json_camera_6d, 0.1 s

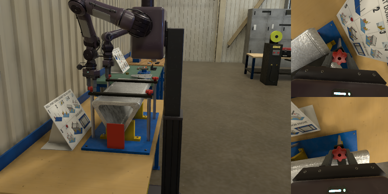R -277 -156 2049, -2 96 27, 21 -26 94, 42. L -324 -48 1668, -2 96 27, -75 -19 64, 42. Base. Camera 715, 2 -96 -27
{"right": {"position": [-0.277, -0.156, 2.049], "rotation": [-0.977, -0.074, 0.199, 0.212, -0.261, 0.942], "gripper": 0.042}, "left": {"position": [-0.324, -0.048, 1.668], "rotation": [-0.662, 0.189, -0.725, -0.750, -0.186, 0.635], "gripper": 0.042}, "base": [0.000, 0.000, 0.000]}

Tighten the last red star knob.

{"right": {"position": [-0.277, -0.156, 2.049], "rotation": [-0.830, -0.162, 0.534, 0.558, -0.216, 0.801], "gripper": 0.059}, "left": {"position": [-0.325, -0.049, 1.667], "rotation": [-0.889, 0.109, -0.446, -0.459, -0.241, 0.855], "gripper": 0.059}, "base": [0.000, 0.000, 0.000]}
